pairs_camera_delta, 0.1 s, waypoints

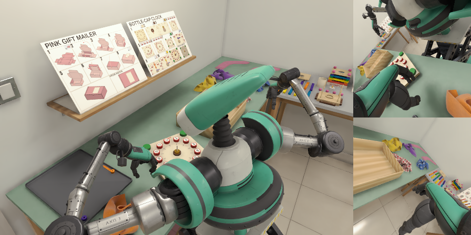R 498 -84 1258, -3 84 54, 11 -54 84, 96, tips 15 -12 123, 21 106 124, 4 106 125, -13 107 122, -28 104 102. L -128 222 953, 2 83 55, -92 23 -32, 42, tips 15 -18 124, 24 -75 125, 6 -75 125, -10 -40 62, -22 -39 57. Base. Camera 824, 1 -84 -55

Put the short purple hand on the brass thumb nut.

R: position x=+0 y=+0 z=+0 thumb thumb_x=+0 thumb_y=+0 thumb_z=+0 | L: position x=-140 y=+35 z=-76 rotation rx=+0.2 ry=-18.7 rz=-12.2 grip=+1 thumb thumb_x=+0 thumb_y=+0 thumb_z=+0 index index_x=+1 index_y=+0 index_z=+0 middle middle_x=+0 middle_y=+0 middle_z=+0 ring ring_x=+0 ring_y=+0 ring_z=+4 little little_x=+0 little_y=+0 little_z=+2 | base forward=+0 left=+0 turn_left=+0.0
